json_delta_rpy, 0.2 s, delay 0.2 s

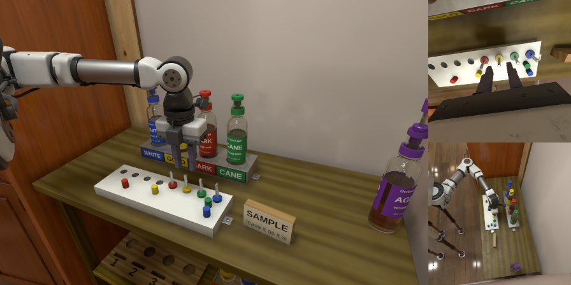R 605 -15 114, 0 0 -100, 9 -100 0, 30. Base. Camera 176 -319 457, 78 40 -48, 44 -90 -4

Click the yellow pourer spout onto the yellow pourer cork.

{"arm": {"position": {"x": -0.3, "y": 0.2, "z": -1.7}}}
